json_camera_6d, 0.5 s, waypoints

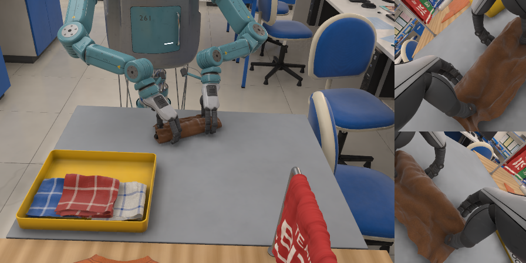R -93 8 1171, 2 81 59, 67 42 -60, 54, tips 15 12 124, 21 81 126, 4 81 125. L 30 -24 1230, -10 84 54, -21 -54 81, 57, tips 15 -11 124, 21 -83 125, 4 -83 125. Base. Camera 685, 5 -83 -56
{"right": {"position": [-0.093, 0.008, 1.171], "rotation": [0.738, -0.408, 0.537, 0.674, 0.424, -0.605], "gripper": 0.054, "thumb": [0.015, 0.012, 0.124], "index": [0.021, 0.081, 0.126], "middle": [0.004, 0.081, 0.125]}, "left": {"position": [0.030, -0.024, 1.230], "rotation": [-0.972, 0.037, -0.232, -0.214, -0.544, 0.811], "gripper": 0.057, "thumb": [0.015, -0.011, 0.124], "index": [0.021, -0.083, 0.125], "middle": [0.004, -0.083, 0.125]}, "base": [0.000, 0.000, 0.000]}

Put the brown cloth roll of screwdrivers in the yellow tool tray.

{"right": {"position": [-0.093, 0.010, 1.173], "rotation": [0.739, -0.409, 0.536, 0.673, 0.430, -0.602], "gripper": 0.038, "thumb": [0.015, 0.018, 0.124], "index": [0.021, 0.070, 0.126], "middle": [0.004, 0.071, 0.125]}, "left": {"position": [0.031, -0.023, 1.231], "rotation": [-0.971, 0.038, -0.237, -0.218, -0.557, 0.801], "gripper": 0.041, "thumb": [0.015, -0.018, 0.124], "index": [0.021, -0.073, 0.125], "middle": [0.004, -0.075, 0.125]}, "base": [0.000, 0.000, 0.000]}
